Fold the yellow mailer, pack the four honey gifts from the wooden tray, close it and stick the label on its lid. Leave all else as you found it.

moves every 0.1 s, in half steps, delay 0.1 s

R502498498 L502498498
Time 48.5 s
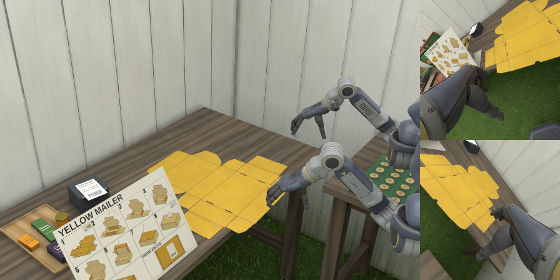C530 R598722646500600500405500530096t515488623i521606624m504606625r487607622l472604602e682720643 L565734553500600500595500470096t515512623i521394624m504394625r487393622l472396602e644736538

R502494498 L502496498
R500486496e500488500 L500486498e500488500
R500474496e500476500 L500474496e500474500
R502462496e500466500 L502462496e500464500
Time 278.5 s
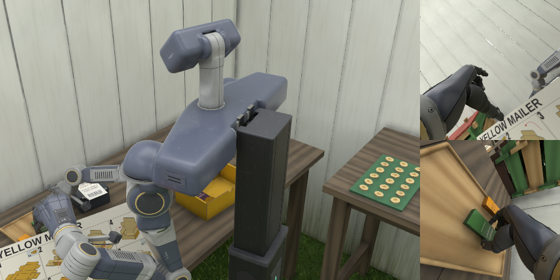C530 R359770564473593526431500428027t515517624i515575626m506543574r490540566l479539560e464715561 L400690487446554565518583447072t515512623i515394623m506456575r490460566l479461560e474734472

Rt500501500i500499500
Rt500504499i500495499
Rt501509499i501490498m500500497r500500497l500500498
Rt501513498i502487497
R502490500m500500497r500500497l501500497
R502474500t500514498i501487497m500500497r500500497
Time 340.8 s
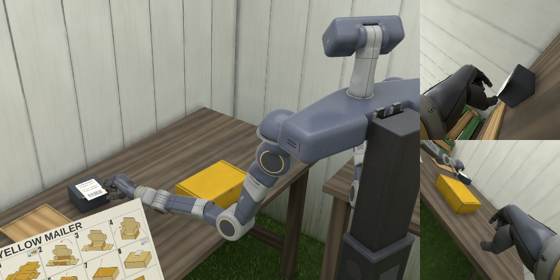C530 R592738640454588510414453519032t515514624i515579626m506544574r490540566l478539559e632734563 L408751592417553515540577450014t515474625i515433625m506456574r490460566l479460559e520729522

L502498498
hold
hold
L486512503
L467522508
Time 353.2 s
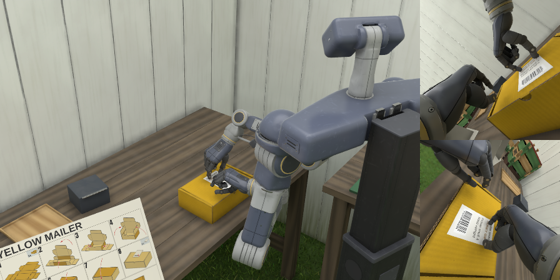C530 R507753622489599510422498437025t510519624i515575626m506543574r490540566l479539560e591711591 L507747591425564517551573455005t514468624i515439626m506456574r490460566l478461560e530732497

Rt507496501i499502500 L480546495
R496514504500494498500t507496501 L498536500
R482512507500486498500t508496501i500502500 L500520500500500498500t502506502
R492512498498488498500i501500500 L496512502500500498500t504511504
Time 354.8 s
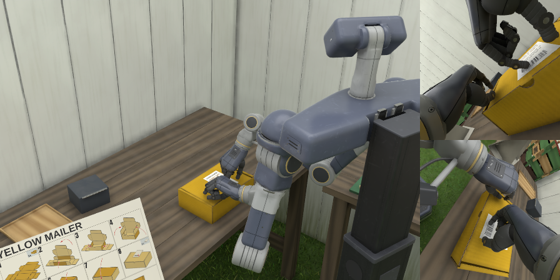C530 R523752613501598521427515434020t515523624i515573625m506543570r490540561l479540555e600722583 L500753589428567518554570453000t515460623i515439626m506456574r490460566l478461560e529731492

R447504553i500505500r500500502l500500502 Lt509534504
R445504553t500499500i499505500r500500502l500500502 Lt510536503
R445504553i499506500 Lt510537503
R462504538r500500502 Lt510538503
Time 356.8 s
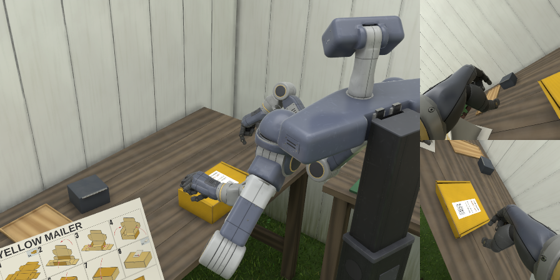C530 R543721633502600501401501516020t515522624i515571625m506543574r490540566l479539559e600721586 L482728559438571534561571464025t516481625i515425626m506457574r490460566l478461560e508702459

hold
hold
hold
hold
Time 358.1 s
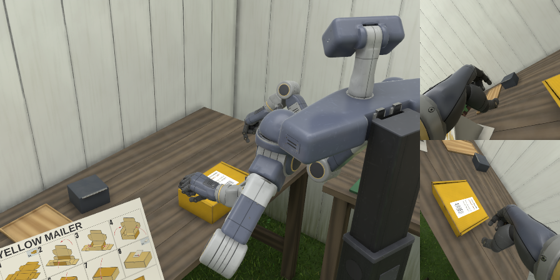C530 R543721632502600500402502519020t515522624i515571625m506543574r490540566l479539559e600721585 L482727557438571535562571465024t515480624i515425626m506457574r490460566l478461560e509697455

B496500541
B495500553
B493500562
B492500568
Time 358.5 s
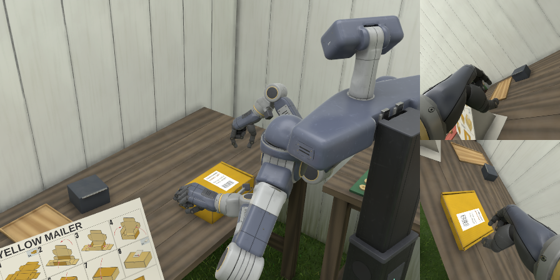C530 R529721622502600500400502505020t515522624i515571625m506543574r490540566l479539559e593721583 L479727539434571526566571474024t515480624i515425626m506457574r490460566l478461560e518697443

B493499570
R504498500 B493499570
B493500567
B494500560
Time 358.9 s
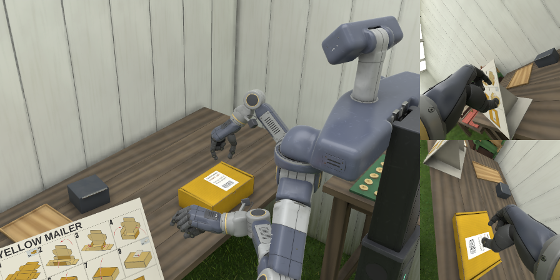C530 R513721604502600500401502486020t515522624i515571625m506543574r490540566l479539559e582721577 L479727513430571513569571487024t515480624i515425626m506457574r490460566l478461560e537697425

B495500550
B496500538
B498500524
hold
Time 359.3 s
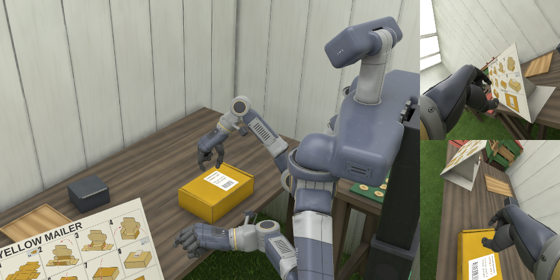C530 R502721586502600501404502471020t515522624i515571625m506543574r490540566l479539559e574721571 L483727491429571502571571498024t515480624i515425626m506457574r490460566l478461560e554697414

hold
hold
hold
hold
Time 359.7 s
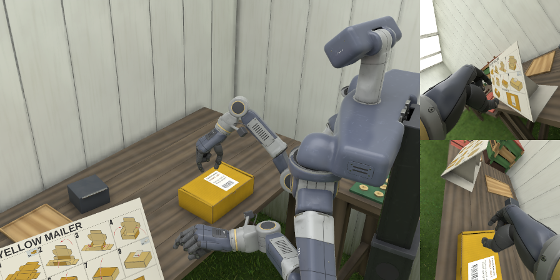C530 R500721585502600500405502469020t515522624i515571625m506543574r490540566l479539559e573721571 L483727490429571501571571499024t515480624i515425626m506457574r490460566l478461560e556697413

R488506467482526497500
R472514438464554492500
R468518428461562489500
R468520428460562491500
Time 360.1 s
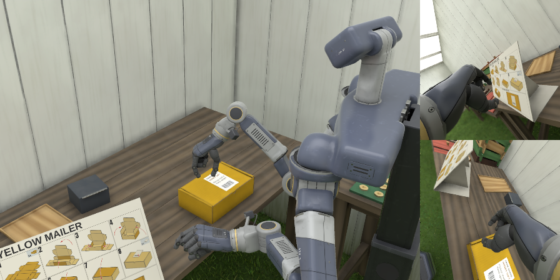C530 R496723576504598483400503494020t515522624i515571625m506543574r490540566l479539559e573721567 L483727490429571501571571499024t515480624i515425626m506457574r490460566l478461560e556697413

R471520426458564491500
R473518426458564491500
R473518426458564491500
R473520426458564491500
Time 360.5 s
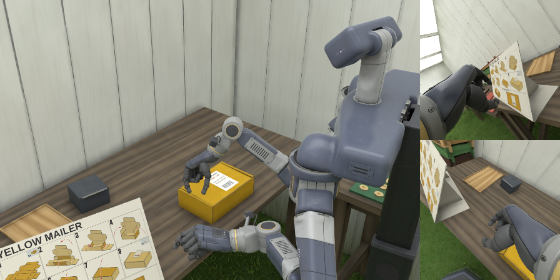C530 R490727560497590457407513533020t515522624i515571625m506543574r490540566l479539559e577723558 L483727489429571501571571499024t515480624i515425626m506457574r490460566l478461560e556697413

R471522424458562491500
R471524422458562491500
R463530414462558492500e509490452
R456540405468552492500
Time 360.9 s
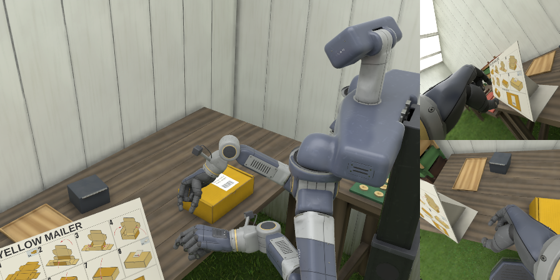C530 R481732540474572435437538567020t515522624i515571625m506543574r490540566l479539559e581723549 L483727489429571501571571499024t515480624i515425626m506457574r490460566l478461560e556697413

R446552404478534497500
R443556414490514499500
R463538446
R485516479500502500500
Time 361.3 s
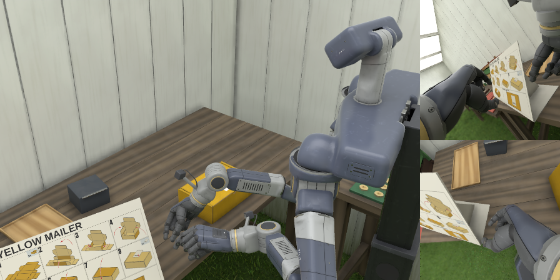C530 R469743519463564432452549573020t515522624i515571625m506543574r490540566l479539559e578718541 L483727489429571501571571499024t515480624i515425626m506457574r490460566l478461560e556697413

R498502498
hold
hold
hold
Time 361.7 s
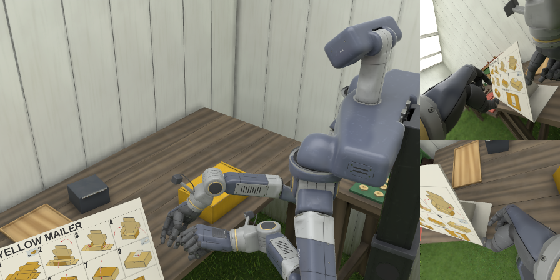C530 R468744518463564433453549573020t515522624i515571625m506543574r490540566l479539559e577717540 L483727490429571501571571499024t515480624i515425626m506457574r490460566l478461560e556697413

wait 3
R504498502
hold
R502500502
hold
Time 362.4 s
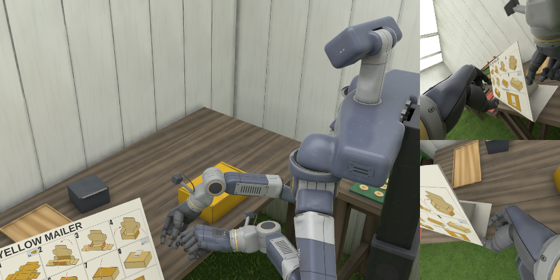C530 R468744519463564433453549573020t515522624i515571625m506543574r490540566l479539559e577717540 L483727489429571501571571499024t515480624i515425626m506457574r490460566l478461560e556697413

hold
R487504485
R472512470500500502500
R466514468
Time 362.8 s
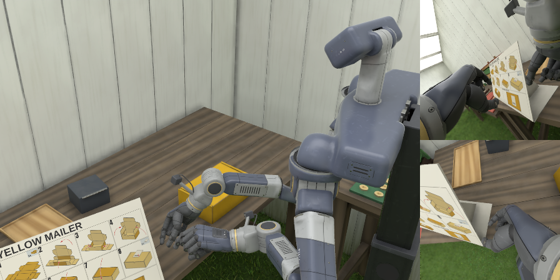C530 R467745517463564433453549573020t515522624i515571625m506543574r490540566l479539559e576716540 L483727490429571501571571499024t515480624i515425626m506457574r490460566l478461560e556697413

R470512470
R477506479
R485502485
R492500494 L504498502
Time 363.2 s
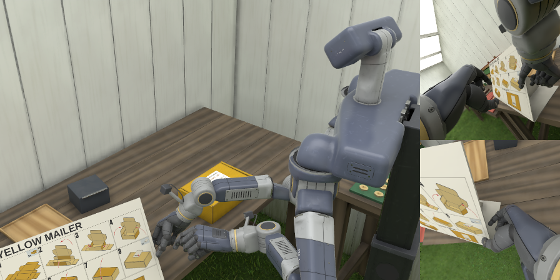C530 R459748511462564433452549573020t515522624i515571625m506543574r490540566l479539559e570710538 L483727489429571501571571499024t515480624i515425626m506457574r490460566l478461560e556697413

hold
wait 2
Rt500505500i500496500
hold
Ri500496500
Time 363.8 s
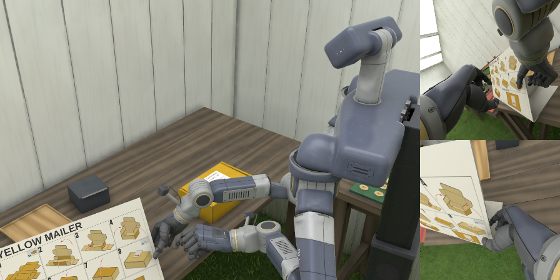C530 R458748510462564433452549573019t515523624i515571625m506543574r490540566l479539559e568709538 L483727490429571501571571499024t515480624i515425626m506457574r490460566l478461560e556697413

Rt500503500i500496500
Rt500503500i500496500
Rt500503500i500496500
Rt500503500i500495500
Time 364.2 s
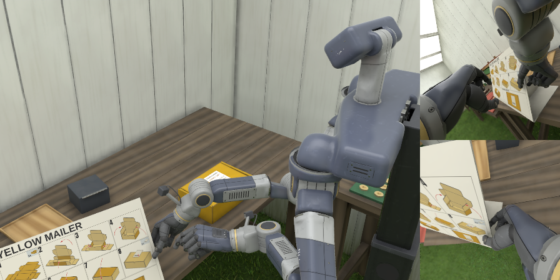C530 R458748510462564433452549573011t515528624i516565625m506543574r490540566l479539559e568709538 L483727490429571501571571499024t515480624i515425626m506457574r490460566l478461560e556697413

Rt500503500i500495500
Rt500503500i500495500
Rt500503500i501495500
Rt500504500i501495500
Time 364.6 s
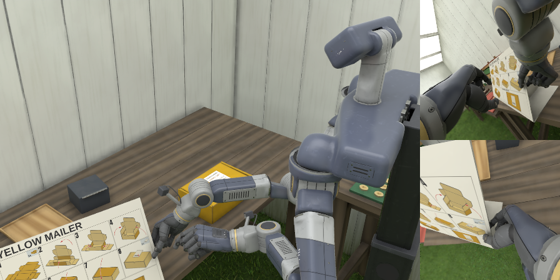C530 R458748510462564433452549573005t515532624i516559626m506543574r490540566l479539559e568709538 L483727490429571501571571499024t515480624i515425626m506457574r490460566l478461560e556697413

Rt500504500i501495500
Rt499504500i500495500
Rt500501499i500498499
R502498500t500504498i501495497m500500499r500500499l500500499
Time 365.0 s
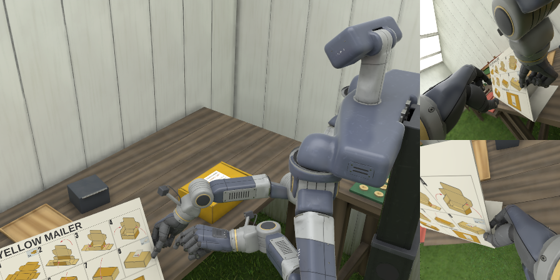C530 R458748510462564433452549573000t515535624i517554626m506543574r490540566l479539559e568709538 L483727490429571501571571499024t515480624i515425626m506457574r490460566l478461560e556697413

Rt501508497i502491496m500500497r500500497l500500497
R504498504t501509497i502492495l501500497
R505496512500498500500t501509498m500500497r500500497
R508498527498496500500i501491497m500500497r500500497l501501498
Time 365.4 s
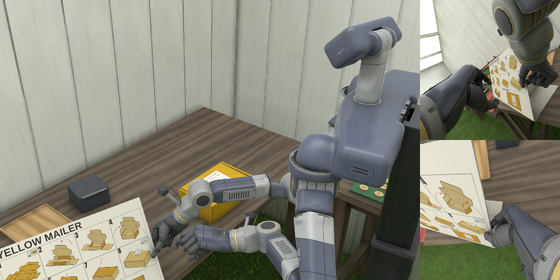C530 R458748510462564433453549573000t516538623i517551625m506543571r490540563l479539557e568709538 L483727490429571501571571499024t515480624i515425626m506457574r490460566l478461560e556697413

R513498545498492500500t500507498i501491497m500500497l500500498
R520498561500490500500m500500497r500500497l500500498
R524498572500488500500t501508497i502490496m500500497l500500498
R525500578500486500500m500500497r500501497l500501498
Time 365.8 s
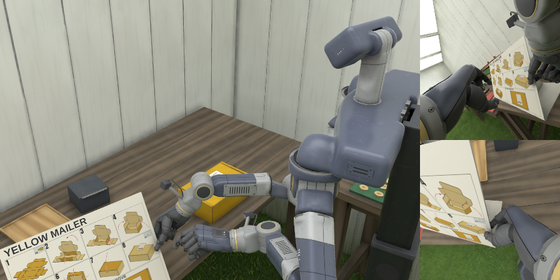C530 R460748519466563431449549570000t515538623i517552625m506543568r491540560l479539554e570713542 L483727490429571501571571499024t515480624i515425626m506457574r490460566l478461560e556697413

R527500580500486500500
R531500580500486500500m500501498l500501498
R533498578500484500500m500501498r499501499
R533498574500486500500
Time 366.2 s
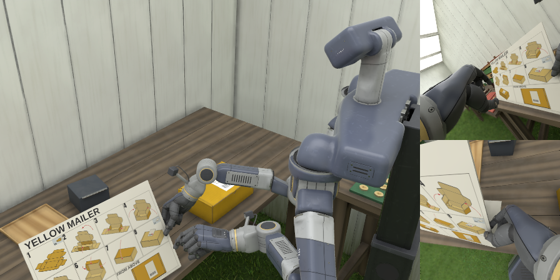C530 R466748536473564427442549565000t516538623i518551625m506544565r491541557l479541552e573718548 L483727490429571501571571499024t515480624i515425626m506457574r490460566l478461560e556697413

R534500568500486500500
R532500560500488500500m500501499r500501499l500501500e505508516
R529500552500490500500
R524500538500492500500
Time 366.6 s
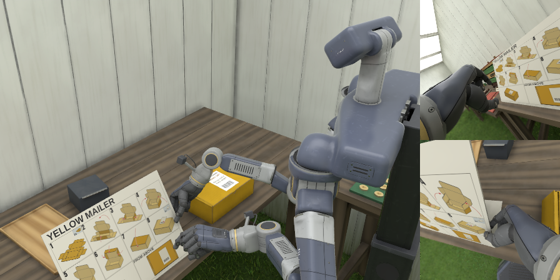C530 R473748551481564425435549558000t516538623i518551625m506545563r490542556l478541551e575721554 L483727490429571501571571499024t515480624i515425626m506457574r490460566l478461560e556697413

R516500527500494500500
R511500515
hold
hold
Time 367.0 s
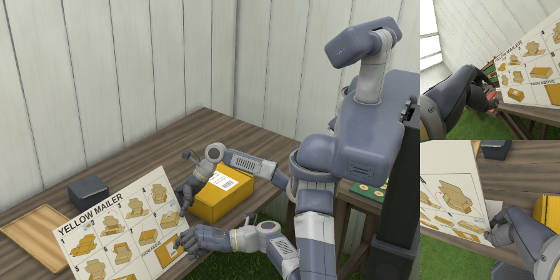C530 R477748557484564424433549555000t516538623i518551625m506545562r490542556l478542551e575722556 L483727490429571501571571499024t515480624i515425626m506457574r490460566l478461560e556697413

hold
Rt500505499i500496499
Rt500499500i500499500
Rt500499500i500501500
Rt500497500i500503500
Rt500497500i500504500
Rt500492500i499511500m500499503r500499502l500499501
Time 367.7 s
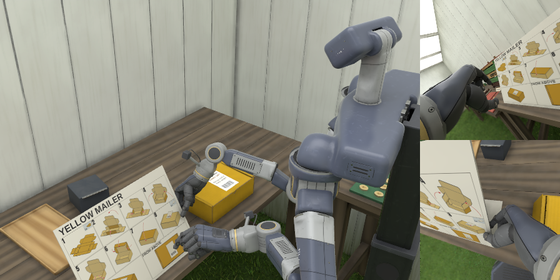C530 R477749557485564424433550555000t516535624i518553625m506545562r490542556l478542551e575722556 L483727490429571501571571499024t515480624i515425626m506457574r490460566l478461560e556697413

Rt499486500i498517500m500499506r500497503l500500503
Rt499490500i498515500r500499506l500499504
Rt499494500m500500506r500499504
Ri499503500m500500505r500500503l501498505
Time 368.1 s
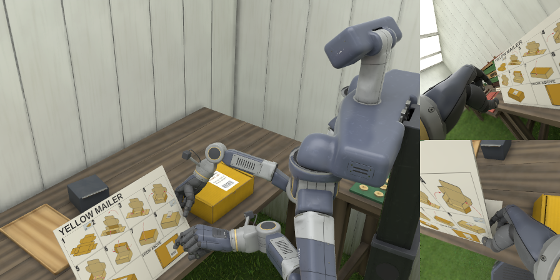C530 R477749557485564424433549555019t515523624i516570625m506544568r490540561l478541555e575722556 L483727490429571501571571499024t515480624i515425626m506457574r490460566l478461560e556697413

Rm500499505r500500502l501498503
Rr500500502l501499503
R502498502r500500502
R504498502r500500502
R507494508r500500502l500500501
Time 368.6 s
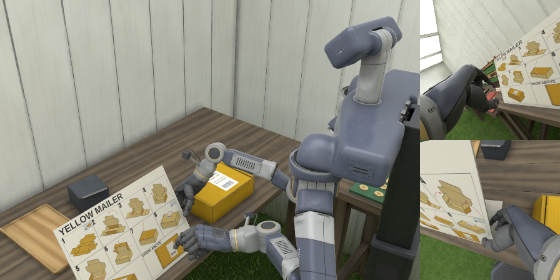C530 R477749557485564424433549555021t515521624i515572625m506543574r490540564l479539559e575722556 L483727490429571501571571499024t515480624i515425626m506457574r490460566l478461560e556697413

R511488519
R520474539500498502500
R532454562502498502500
R552444557512492505500
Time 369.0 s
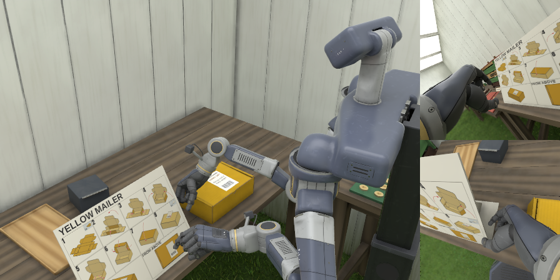C530 R480744563485564425432549555021t515521624i515572625m506543574r490540566l479539560e575722557 L483727490429571501571571499024t515480624i515425626m506457574r490460566l478461560e556697413

R576444527521482511500
R594448500529476514500
R601450490533472516500
R601452488533472516500
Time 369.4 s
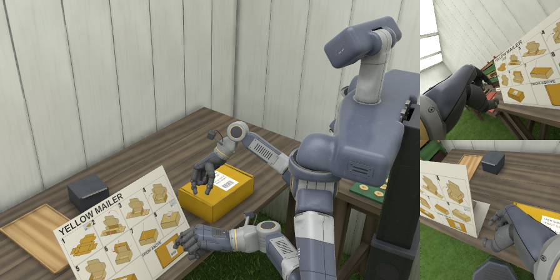C530 R497733569488575435422533553021t515522624i515572625m506543574r490540566l479539560e582726560 L483727490429571501571571499024t515480624i515425626m506457574r490460566l478461560e556697413

R601452488531472516500
R579464491525478512500
R538484496
R510496499502496500500
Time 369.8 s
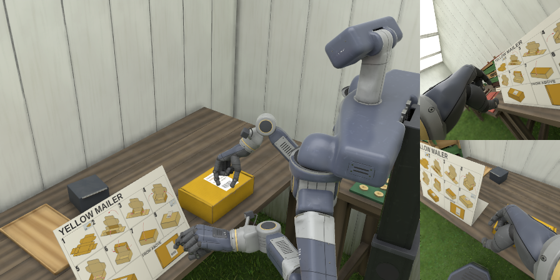C530 R515725568489586450411514544021t515522624i515572625m506543574r490540566l479539560e595731562 L484727490429571501571571499024t515480624i515425626m506457574r490460566l478461560e556697413

hold
hold
hold
hold
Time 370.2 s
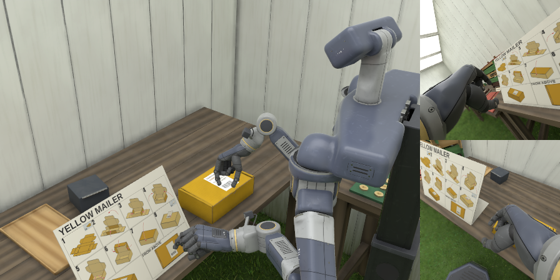C530 R515725568490586450411514543021t515522624i515572625m506543574r490540566l479539560e595732562 L483727490429571501571571499024t515480624i515425626m506457574r490460566l478461560e556697413

R504500500
hold
hold
hold
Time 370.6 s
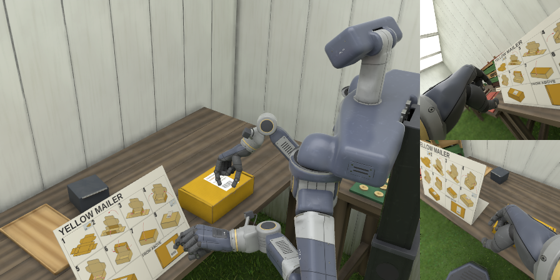C530 R515725568490586450411514543021t515522624i515572625m506543574r490540566l479539560e596732562 L483727490429571501571571499024t515480624i515425626m506457574r490460566l478461560e556697413

hold
hold
hold
hold
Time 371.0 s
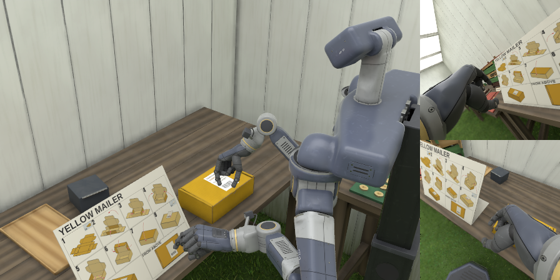C530 R515725568490586450411514543021t515522624i515572625m506543574r490540566l479539560e596732562 L483727490429571501571571499024t515480624i515425626m506457574r490460566l478461560e556697413

done
